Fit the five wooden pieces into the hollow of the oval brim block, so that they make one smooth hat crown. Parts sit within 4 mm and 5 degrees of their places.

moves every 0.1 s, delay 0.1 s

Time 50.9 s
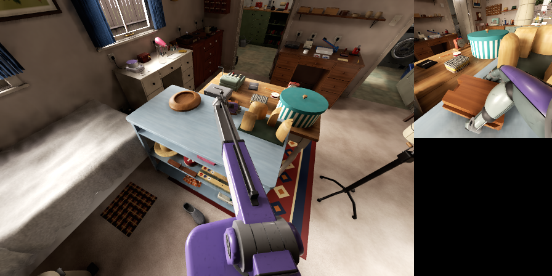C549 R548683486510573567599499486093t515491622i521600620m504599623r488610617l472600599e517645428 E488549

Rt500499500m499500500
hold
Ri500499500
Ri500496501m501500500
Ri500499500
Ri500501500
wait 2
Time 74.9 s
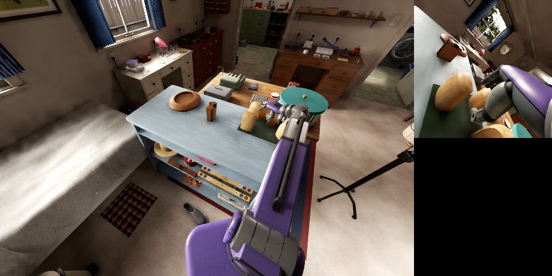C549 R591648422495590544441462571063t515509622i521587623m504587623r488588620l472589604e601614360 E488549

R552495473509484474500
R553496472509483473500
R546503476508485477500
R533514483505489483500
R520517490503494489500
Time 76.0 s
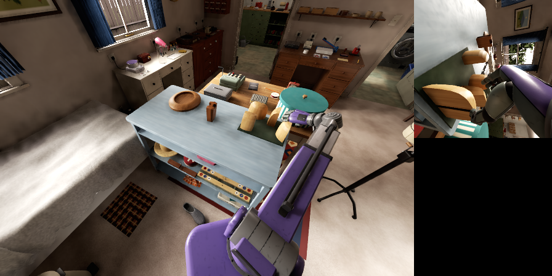C549 R621651408521576562410490543064t515508622i521587623m504587623r488588620l472589604e619615350 E488549

R499499500
R499500500
R499500500
R499500500
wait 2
R500511504
R500523509499499500500
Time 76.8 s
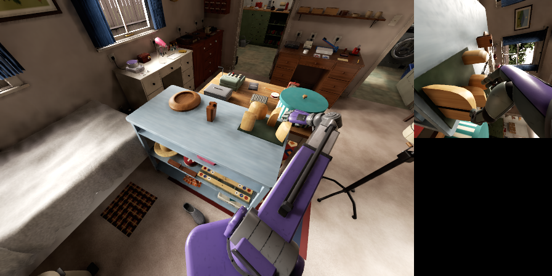C549 R621653409521576562410490543064t515508622i521587623m504587623r488588620l472589604e619616350 E488549

R501530511
R503529511
R503528510
R502526509
R501516505
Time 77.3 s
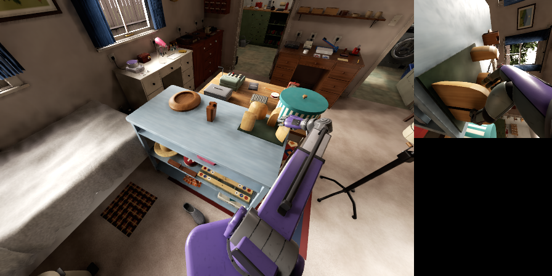C549 R622668414520576561410490542064t515508622i521587623m504587623r488588620l472589604e621629356 E488549

hold
R500500499
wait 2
Rt500503500i500497500m500496500r500497500l500497501
Rt500505500i500496500m500495500r500496500l500496501
Ri500496500m500495500r500496500l500496501
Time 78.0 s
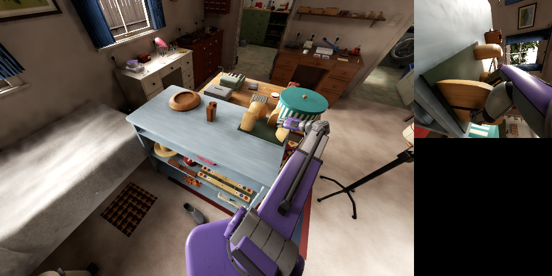C549 R622670415520576561410491542061t515509622i521585623m504585623r488586620l472587605e621630357 E488549

Ri500496500m500495500r500496500l500497501
Ri500496500m500495500r500495500l500499500
Rt500502500i500496500m500495500r500495500l500499500
Rt500503500i500496500m500495500r500495500l500496501
Rt500504500i500496500m499500500r500495500l500497501
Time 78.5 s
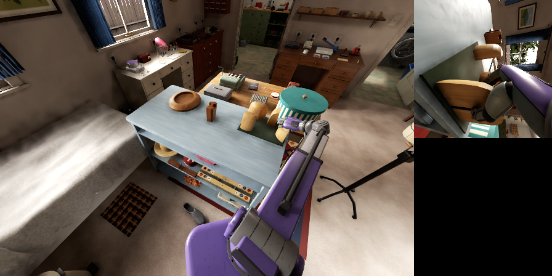C549 R622670415520576561410491542050t515514622i521579623m504578623r488579620l472583606e621630357 E488549

Rt500499500i500495500r500495500l500499500
Ri500495500r500495500l500497501
Rt500501500i500499500m501499500r500499500l500495501
Rt501514498i500495499m501496499r500498500l500493501
Rt502526494i500490498m501493498r500497499
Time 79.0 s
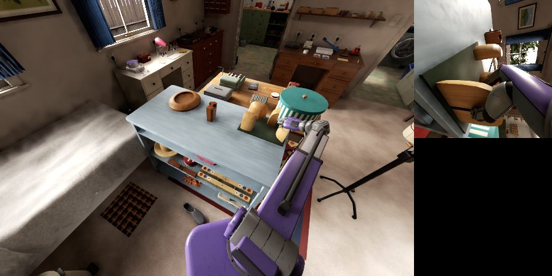C549 R622670415521576561410491542049t515513622i521575623m504578623r488575620l472577607e621630356 E488549

Rt502532491i500484498m500491498r500495499
R499491500i500484497m500491498r500494499
R499476500t502530491i499482497m500489498l500498500
R499461500
R499450499t500530491
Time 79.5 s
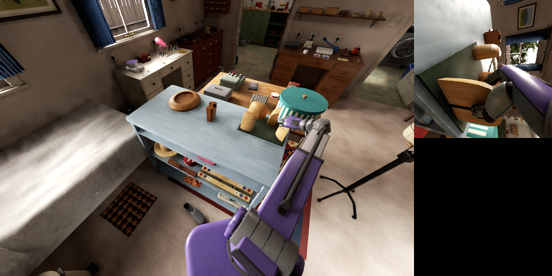C549 R622664415520577561410491542044t517517622i521574623m504577623r487574620l472572608e621623357 E488549

R500446499t499530491i500482497r501495499
R500446499
R500449499
R499454499
R499466499
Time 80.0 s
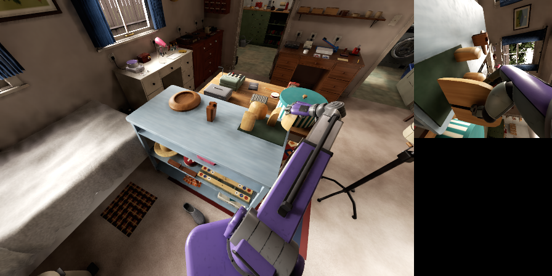C549 R622636415521577561410491542044t518516622i521574623m504577623r487574620l472572608e621601357 E488549

R499483500t498531491m500491498
hold
hold
hold
Rt498531491
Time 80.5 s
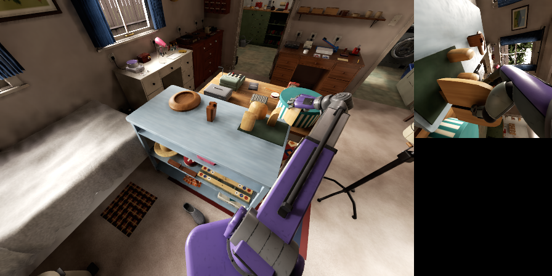C549 R622632415520576561410491542044t517516622i521574623m504577623r487574620l472572608e621598357 E488549

B500505500
B500515499
B500527497
B499537496
B499546496
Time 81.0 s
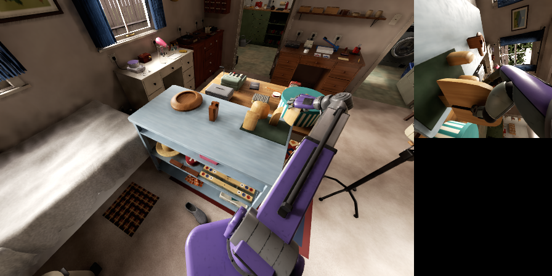C549 R621632415520576561410490542044t516516622i521574623m504577623r487574620l472572608e621598357 E488549

Rt498531491 B499554496
B500560495
B500565494
B499567493
R500499499 B499570493
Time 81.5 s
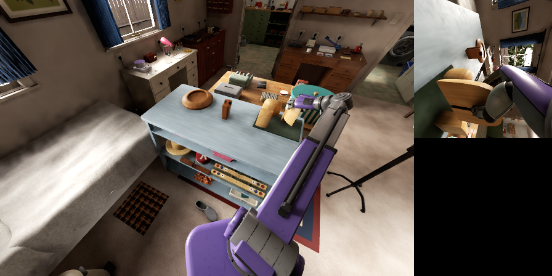C549 R622632415520576561410490542044t515516622i521574623m504577623r487574620l472572608e621598357 E488549

B499570494
B500566494
B500562494
B499557495
B499549496
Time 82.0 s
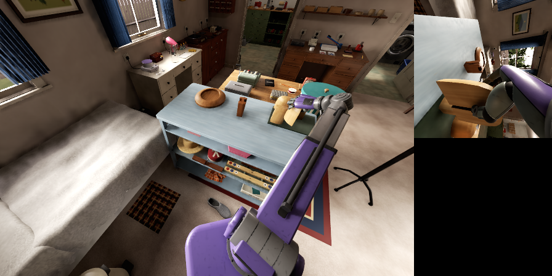C549 R622632415520576561410491542044t515516622i521574623m504577623r487574620l472572608e622598357 E488549

B499541496
B500531497
B500521498
B500510499
B502504500
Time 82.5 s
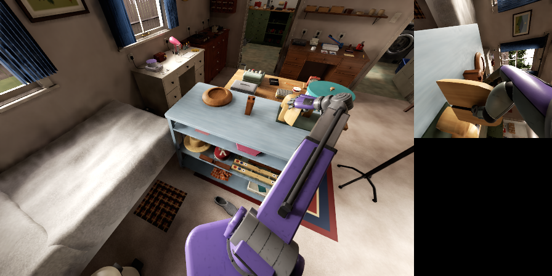C549 R622632415521576561410491542044t515516622i521574623m504577623r487574620l472572608e622598357 E488549

B507505499
B514511498
B521517497
B527521497
B533526497
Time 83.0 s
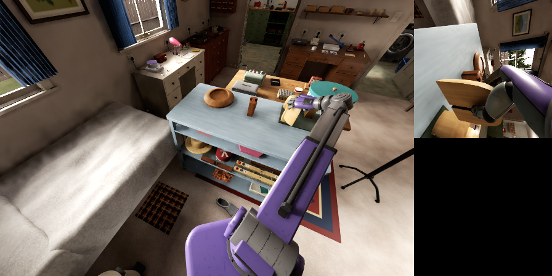C549 R622632415520576561410490542044t515516622i521574623m504577623r487574620l472572608e621598357 E488549

B538530496
B543533495
B548537494
B551540494
B553542494
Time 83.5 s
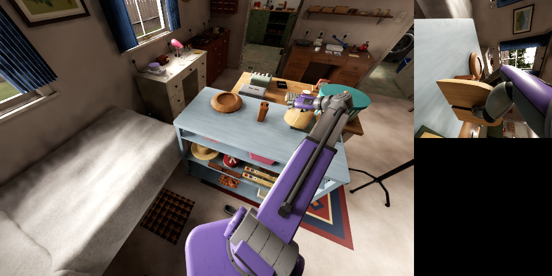C549 R622632415520576561410490542044t515516622i521574623m504577623r487574620l472572608e621598357 E488549

B556544493
Rt498531491i499483497r502495499 B557545493
B558545493
B557544494
B557544493
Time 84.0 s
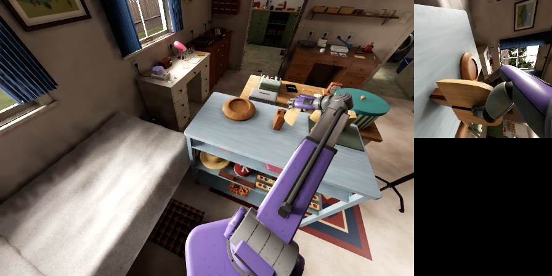C549 R622632415520576561410491542044t515516622i521574623m504577623r488575620l472572608e621598357 E488549

B555544493
B552541494
B549539495
B546536495
B541532495
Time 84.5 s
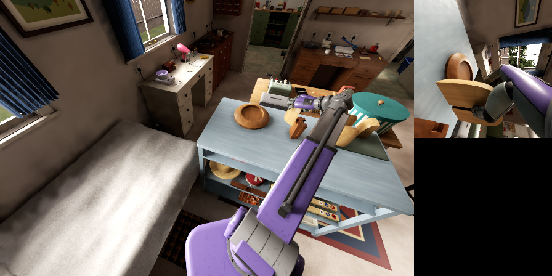C549 R622632415520576561410491542044t515516622i521574623m504577623r488575620l472572608e623598355 E488549

B537528495
B531524496
B526521497
B519516498
B512510499
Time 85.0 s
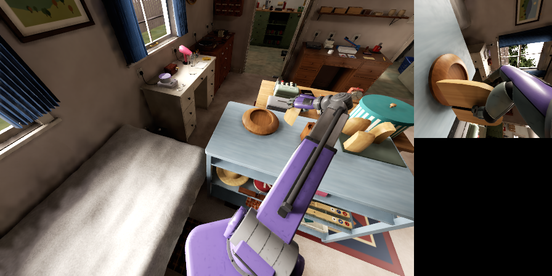C549 R621632415520576561410491542044t514516622i521574623m504577623r488575620l472572608e620598357 E488549

B505504499
Rt500531491r500495499
hold
hold
hold
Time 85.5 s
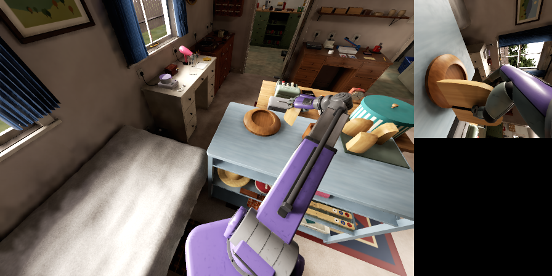C549 R621632415520576561410490542044t515516622i521574623m504577623r488575619l472572608e619598357 E488549

R493499513500510500500
R487500526501520499500
R482506535501526499500
R481514537501528499500
R481518539501530499500
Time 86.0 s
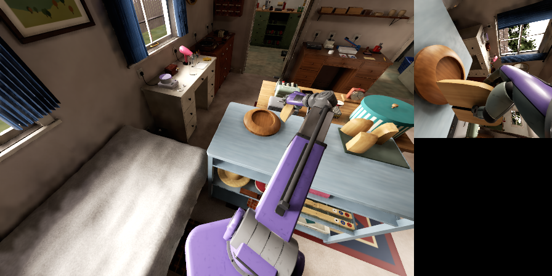C549 R616635427539576551428491569044t514516622i520574623m504577623r488575619l472572608e603601364 E488549

R481519539501530498500
R481519540501530498500
R481519541501530498500
R481519541501530498500
R481518541501530498500
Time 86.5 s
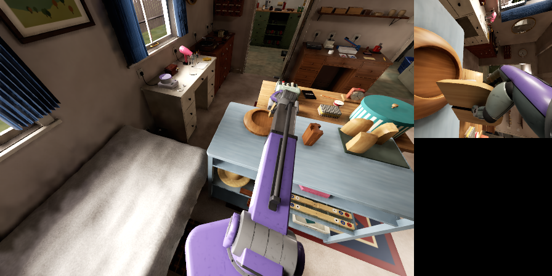C549 R609645446561575524473492596044t515516622i520574623m504577623r488575619l472572608e579610384 E488549

R481518541501529498500
R482519542501530498500t501531491
R483519540501528498500
R485519536501525497500
R489516524501517498500
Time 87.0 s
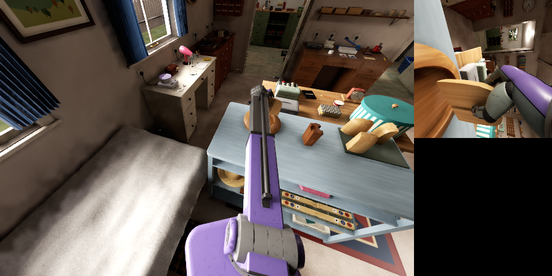C549 R602655464567574492521491597044t515516622i520574623m504577623r488575619l472572608e559619415 E488549

R495513511500508499500
R498506501
R499502500500500499500
hold
hold
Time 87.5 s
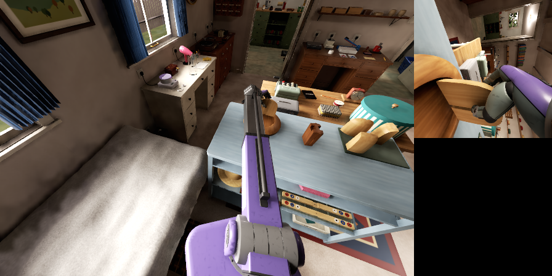C549 R601659466567573488528490595044t515516622i520574623m504577623r488575619l472572608e557622420 E488549

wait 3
R498500501
hold
R498500501
hold
hold
R499506501499500500500
R500512501499499500500
R500515502499499500500
